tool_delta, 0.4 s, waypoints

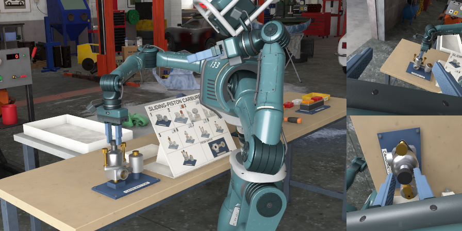R -222 477 1577, 0 100 0, -80 0 60, 35. L 73 147 1244, -86 29 42, 46 7 89, 110. Base. Camera 659, -1 24 97, 100 2 0

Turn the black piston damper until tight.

R500500500500500406500 L500500500 B500500500
